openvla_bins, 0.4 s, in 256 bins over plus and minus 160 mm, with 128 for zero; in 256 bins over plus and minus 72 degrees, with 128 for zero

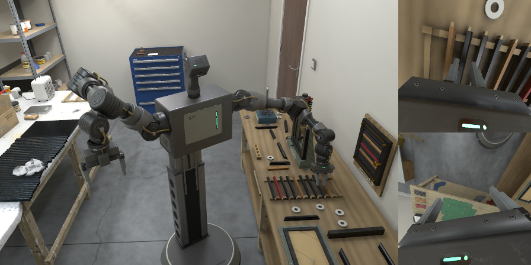R -321 157 1058, 5 87 49, 86 -29 42, 110. L 705 293 1758, 4 95 30, -100 4 2, 26. Base. Camera 2001, -5 -87 -49

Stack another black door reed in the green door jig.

128 128 128 128 128 128 255 130 130 128 128 128 128 61 128 128 128
